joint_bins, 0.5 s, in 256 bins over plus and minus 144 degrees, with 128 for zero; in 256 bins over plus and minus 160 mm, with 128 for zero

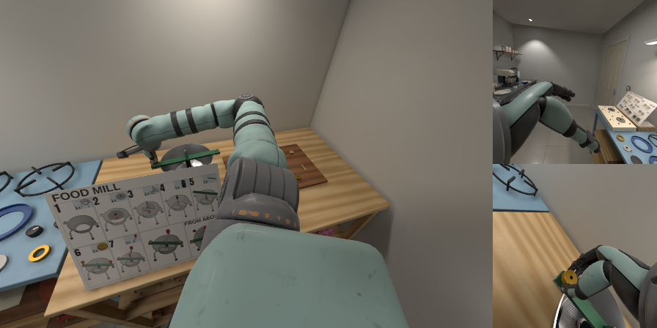R joints 19 87 -26 109 73 -87 108, 431 -502 169, 1 2 -100, 66 -75 -1, 20, tips 12 20 104, 18 54 105, 3 52 106. L joints 29 123 18 132 -121 70 -72, 390 249 585, 70 -47 -54, -67 -69 -27, 81, tips 13 10 103, 18 -89 104, 3 -89 105. Torso joints 349. Base. Head -80 43. Camera 23 -83 625, 10 -72 -69, -98 -17 3

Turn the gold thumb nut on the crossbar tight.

141 120 119 121 145 96 169 17 128 128 128 128 128 128 128 128 128 128 128 128 128 128 128 128 255 128 128 128 128 128 128 128 128 128 128 128 128 128 128 128
